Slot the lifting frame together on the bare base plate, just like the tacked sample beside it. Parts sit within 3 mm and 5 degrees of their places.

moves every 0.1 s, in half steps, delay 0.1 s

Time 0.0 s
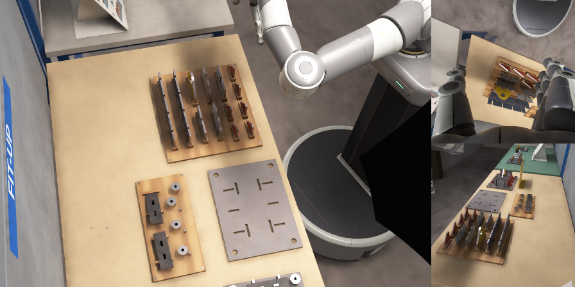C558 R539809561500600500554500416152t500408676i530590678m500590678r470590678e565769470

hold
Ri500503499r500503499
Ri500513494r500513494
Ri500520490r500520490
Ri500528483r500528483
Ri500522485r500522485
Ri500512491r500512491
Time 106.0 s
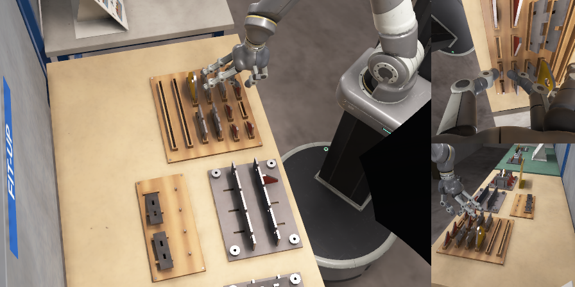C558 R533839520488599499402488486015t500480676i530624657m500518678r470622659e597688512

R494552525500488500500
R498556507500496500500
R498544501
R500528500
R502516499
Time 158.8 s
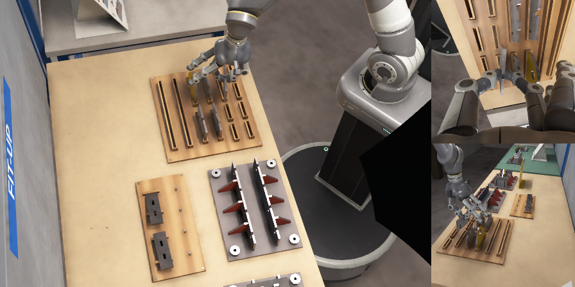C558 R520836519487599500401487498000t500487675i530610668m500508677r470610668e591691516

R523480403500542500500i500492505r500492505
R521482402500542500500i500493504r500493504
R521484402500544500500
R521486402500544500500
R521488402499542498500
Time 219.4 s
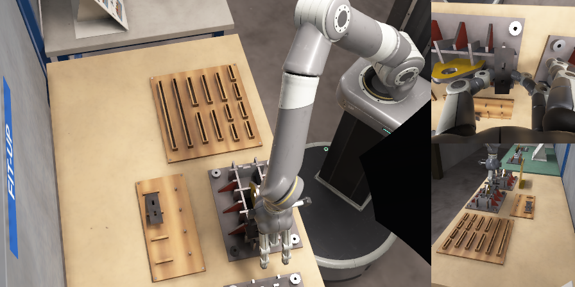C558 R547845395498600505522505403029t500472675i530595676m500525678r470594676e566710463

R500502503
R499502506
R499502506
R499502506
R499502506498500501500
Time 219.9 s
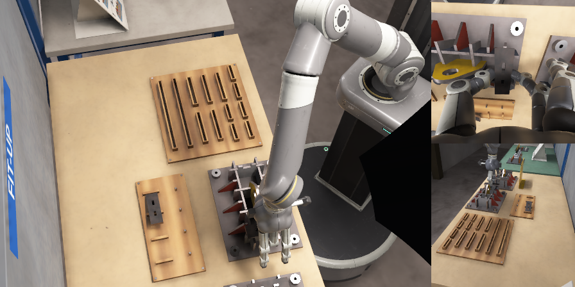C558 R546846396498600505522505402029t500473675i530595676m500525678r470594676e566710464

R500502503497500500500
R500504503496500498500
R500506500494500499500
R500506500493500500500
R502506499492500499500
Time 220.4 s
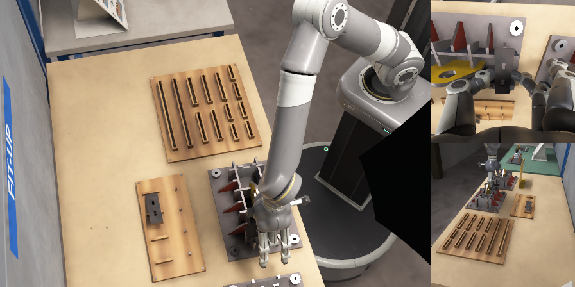C558 R546847396499600501521501402029t500473675i530595676m500525678r470594676e565710465

R500504497490500497500
R500504500493500498500e488506517
R500504500494500499500
R500504500
hold
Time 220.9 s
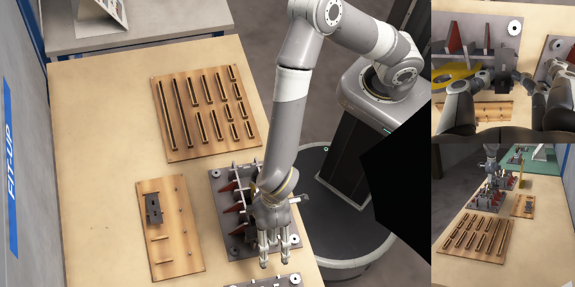C558 R546849396500600494521494402029t500473675i530595676m500525678r470594676e563711469

hold
Rt500513496m500479493
R500502500t500500501m500499500
R500500500t500498500m500501500
R500498500t500498500m500502500
R500486500t500497499m500503499
R498472501t500494500i500508496m500506500r500509496
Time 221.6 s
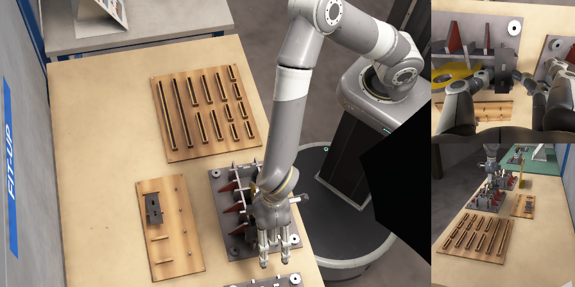C558 R546848396500600494521494402035t500470676i530595676m500528678r470594676e563711469

R492460503500504500500t500493500i500519490m500506500r500519490
R479456506500512497500t500496500i500520488r500520489
R457468512502524496500i500518488m500502500r500516489
R439484518501534494500i500513490r500512491
R426494521501542494500r500509492
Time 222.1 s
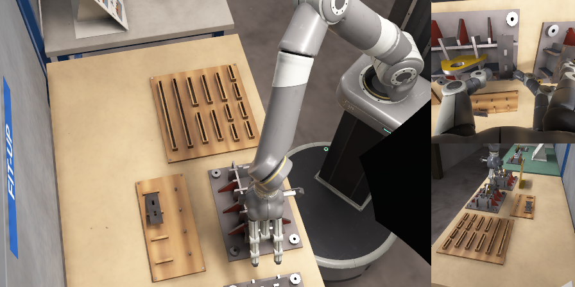C558 R540838398501600495508495400046t500464676i530617663m500534678r470616664e566707473

R417498522501546494500i500505496
R415500523500546493500r500502498
R415504523498546494500i500501499r500505496e471530514
R415506523499548496500r500505496e471530514
R416508525498546494500e473530510
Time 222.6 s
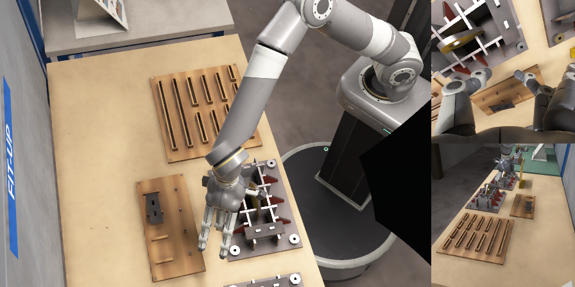C558 R517839404505600493464495407046t500464676i530624658m500534678r470623659e559713477

R418508524496546495500e476530508
R416510525496546495500e476534508
R416512525498546497500e475536506
R415512523496546498500
R417514522495546496500
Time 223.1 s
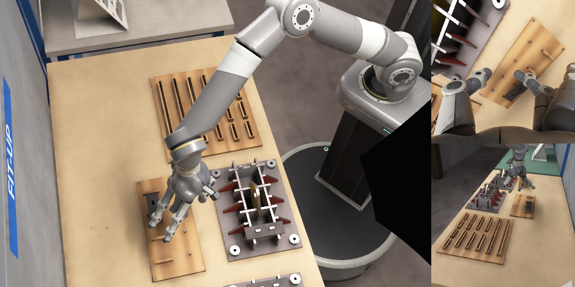C558 R493841411506599488427496432046t500464676i530624657m500534678r470623658e552723479

R418516524493546498500
R422520523494544499500
R427522522494540499500
R442524516496534501500
R455524513497526500500
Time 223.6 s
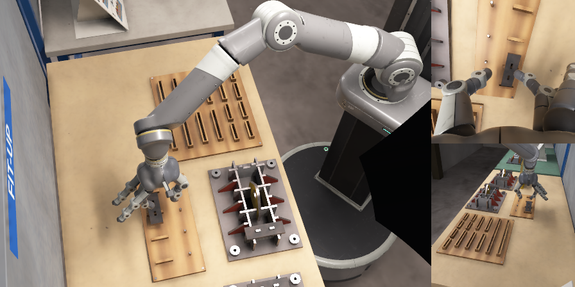C558 R472847417503598482405497468046t500464676i530624657m500534678r470623658e545735479

R475524506498514501500
R488524504500506503500
R496518501
R498510501
R500506500
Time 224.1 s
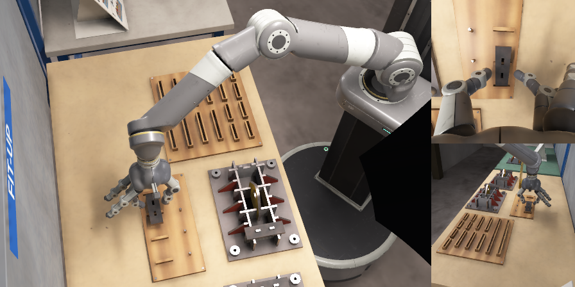C558 R467852419501598481403496478046t500464676i530624657m500534678r470623658e542741478

hold
R502500499
hold
hold
hold
R498512501
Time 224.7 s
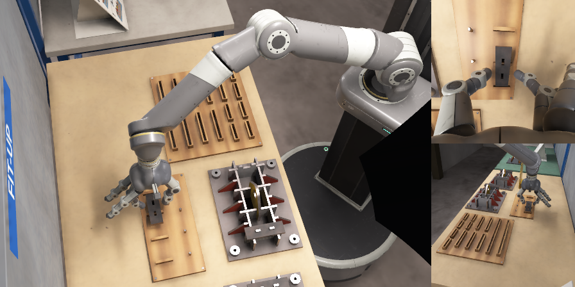C558 R467853419500598481403496478046t500464676i530624657m500534678r470623658e542741478

R500524503
R501528502
R500524500
R502518499
R502512499
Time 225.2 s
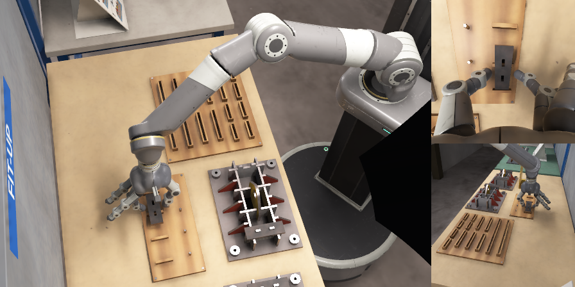C558 R467858419500598481403496478046t500464676i530624657m500534678r470623658e541744478

R500506500
hold
hold
R500500500t500504500m500496500
R500502500m500495500
Rt500505500m500495500
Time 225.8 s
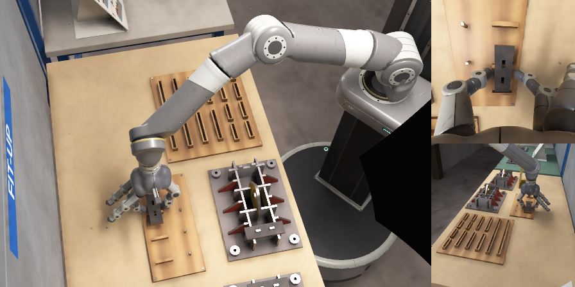C558 R467860419500598481403496478043t500465676i530624657m500532678r470623658e541746478

Rt500504500m500495500
Rt500504500m500495500
Rt500504500m500495500
Rt500504500m500501500
Rt500503499m500493498r500501499
Rt500513496i500495505m500478492r500498501
Rt500521492i500493506m500465485r500495505
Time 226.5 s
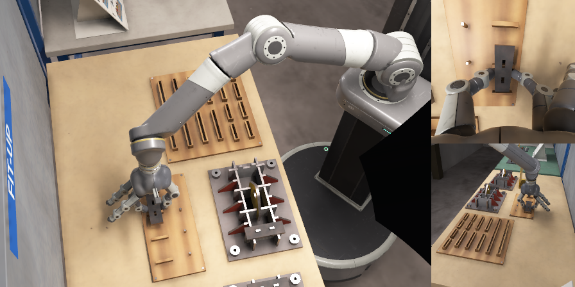C558 R467860419501598481403496478033t500471676i530624657m500527678r470623658e541746478

R499496498t500525490i500493506m500462482r500492506
R500488497t500525490i500492506r500492506
R502474499500502500500i500492506r500492506
R507460502500504500500i500492506r500492505
R524456509502514499500i500492505r500493504e518450517
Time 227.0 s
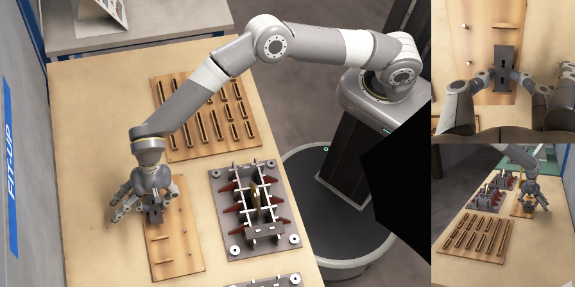C558 R467858419500598481402496478029t500472675i530614666m500524677r470612667e541744478

R542458516503528500500i500492505r500495503
R558462524504538499500i500494504r500493504
R572464529505544496500i500493504r500493504
R576468531506548495500i500496502r500495502
R576472531506548495500i500498501r500497501
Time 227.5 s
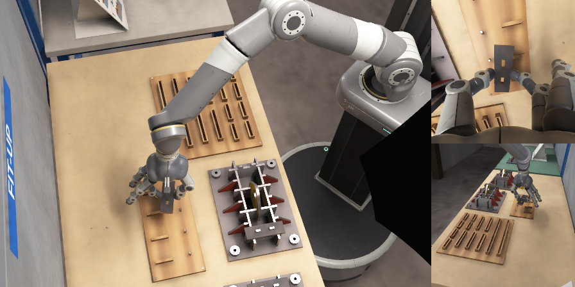C558 R479848424496599484400497506029t500472675i530604673m500524677r470601674e550724481

R576476531506548495500i500498501r500497501
R577476533505548494500r500496502
R577478533504548492500
R577480533504550492500
R577482530504550492500e554456495
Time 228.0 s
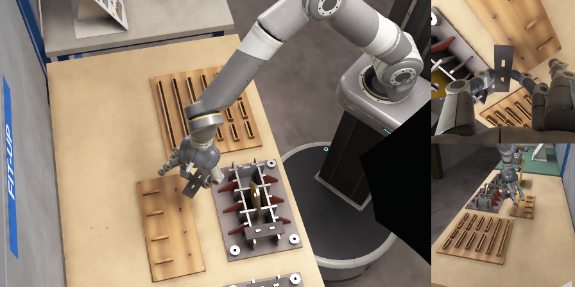C558 R500841433494599491414500551029t500472675i530600675m500524677r470596676e566706478

R577482530504548492500e550460497
R577484533504548492500e550464497
R574486532502550493500
R573492531501548492500
R569496529501544492500
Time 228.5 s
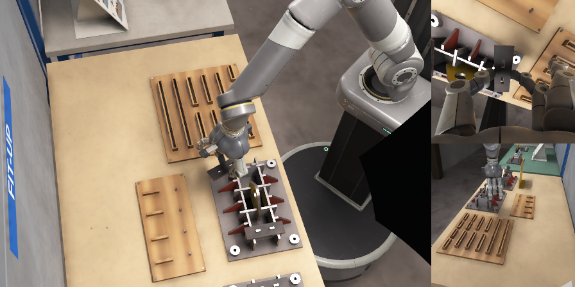C558 R522837442497600495448503586029t500472675i530599675m500524677r470595676e581694478

R558502524500536493500
R544510519501528494500
R526518511500518497500
R511524504500508497500
R501520502
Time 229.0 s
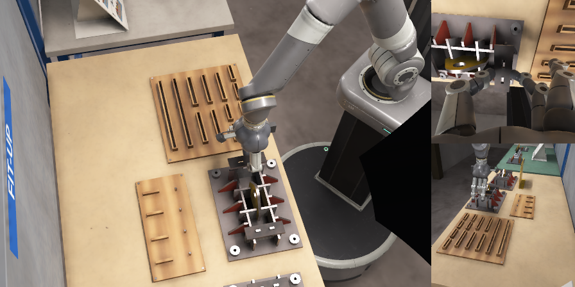C558 R536839448500600495478505597029t500472675i530599675m500524677r470595676e588690478

R500512500
hold
hold
hold
R498500501
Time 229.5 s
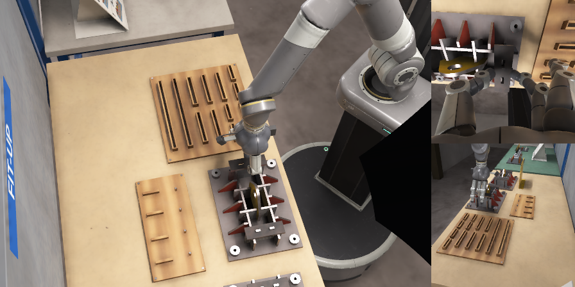C558 R536842448501600496479505598029t500472675i530599675m500524677r470595676e586692477

R500504503500500503500
R501508504498500504500
R502508503497500502500
R501508502
R501508502
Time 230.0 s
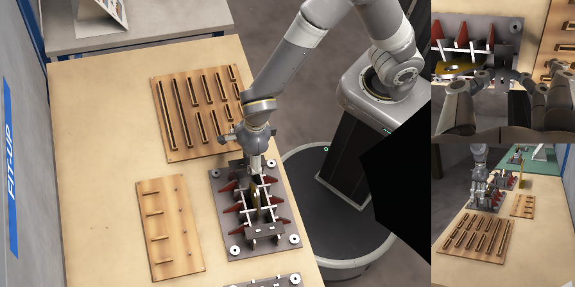C558 R536844448499600494479506598029t500472675i530599675m500524677r470595676e585692477

R500506500
R500502497
R502502496
R502502496
R501502494
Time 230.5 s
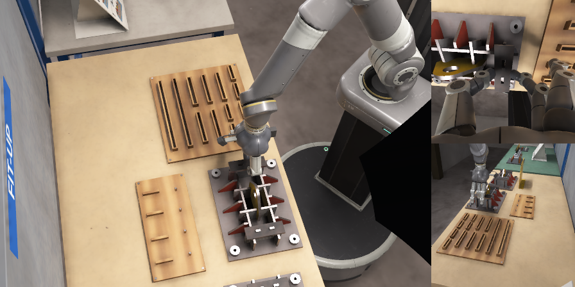C558 R536845448499600494479506598029t500472675i530599675m500524677r470595676e584693477

R501500494
R502502496
R502504496503500500500
R500506497506500501500
R500506497507500502500
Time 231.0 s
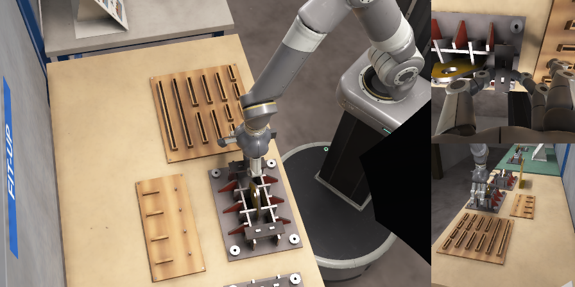C558 R536846448499600496479504598029t500472675i530599675m500525678r470595676e584693475

R502506499507500502500
R500506500508500501500
R500506500508500501500
R500504500507500502500
R500504500
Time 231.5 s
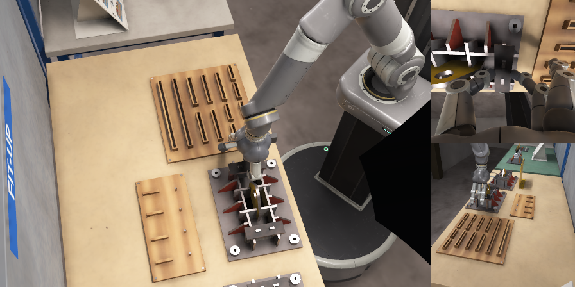C558 R536848448498600503479497598029t500472675i530599675m500525677r470595676e584694470

R500504500501500502500
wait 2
Rt500518494i500499500m500471488
R500502500t500506498m500489497
R500500500t500499500i500501500m500501500
R500498500t500498500i500501500m500502500
R500488500t500497500m500503500
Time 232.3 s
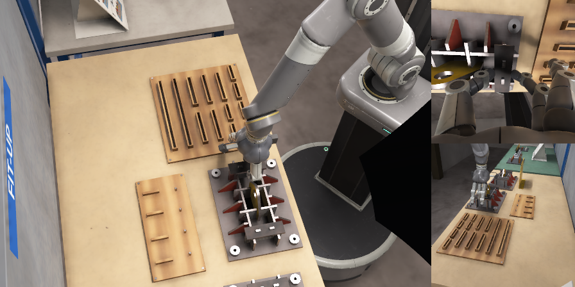C558 R536848448497600504479495598032t500470675i530600675m500526678r470595676e585694468

R500472500t500496500m500503500
R500450500t500492500i500512493m500508500r500514492
R502432499t500494500i500514491r500520488
R503414490t500496501i500513492r500520487e554468532
R504400482i500510493r500515490
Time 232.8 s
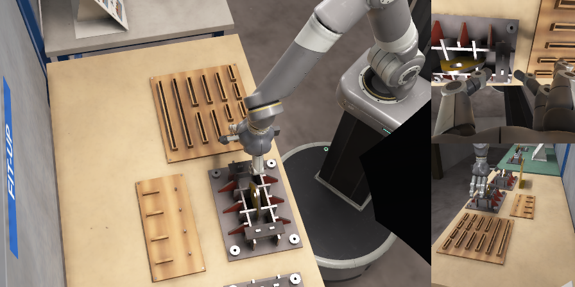C558 R537835447496600504479496598048t500463675i530610669m500534678r470609668e592689472

R504398472i500511491r500510492
R507406462r500508494
R506424461
R505444466i500503497
R502464473
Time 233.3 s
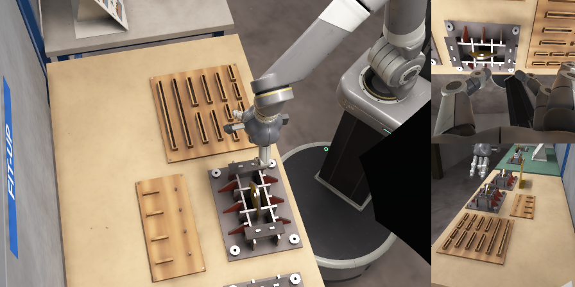C558 R538811439496600504479495598050t500462676i530618662m500535678r470624657e608683478

R503478480i500506494
R503488488
R500492493
R499496496
Rr500500499
